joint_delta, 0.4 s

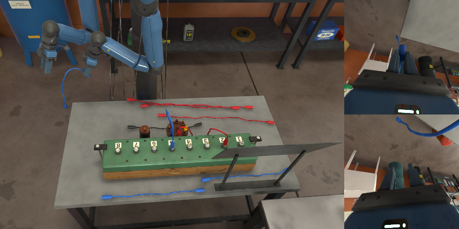R joints -12 -4 137 -10 -110 17, 438 -175 1063, 41 -7 -91, 18 98 0, 36. L joints -49 -13 141 -4 -103 7, 304 -19 1044, 32 -28 -90, 64 77 0, 17. Torso joints 776. Base. Camera 840 957 2038, -49 -36 -79, -64 77 5

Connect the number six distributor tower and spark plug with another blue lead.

R494498505496497503500 L498494507499502502483 B470526547
